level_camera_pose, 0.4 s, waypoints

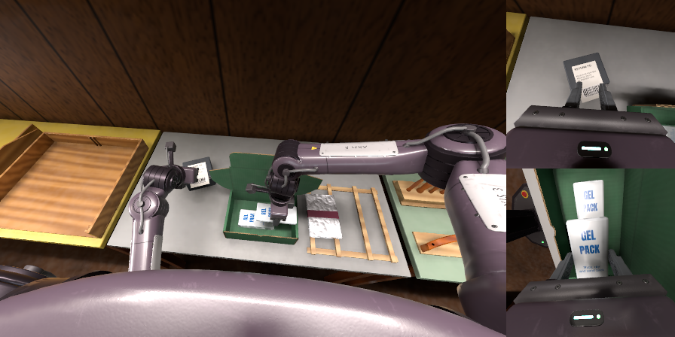R 79 639 256, 0 100 0, 10 0 100, 66. L -231 593 398, 5 77 64, 100 0 -9, 32. Base. Camera 759, 0 82 57, 100 0 0
R520660314500600500510500600066 L442648350505577564600500491032 B500500500

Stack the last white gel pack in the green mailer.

R507659316500600500510500600063 L442648349
